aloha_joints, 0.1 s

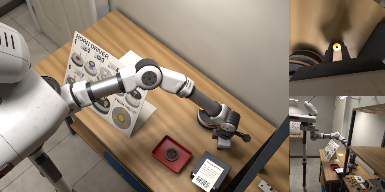R joints 26 105 143 62 45 56 -12, 700 -453 818, 1 0 -100, -81 -58 -1, 24. Torso joints 674. Base. Camera 62 -655 2195, 36 37 -85, 70 -72 -1
[0.462, 1.835, 2.497, 1.082, 0.790, 0.973, -0.215, 0.22, 0.674, 0.000, 0.000, 0.000]

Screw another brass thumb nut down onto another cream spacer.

[0.462, 1.838, 2.498, 1.083, 0.788, 0.973, -0.223, 0.19, 0.674, 0.000, 0.000, 0.000]
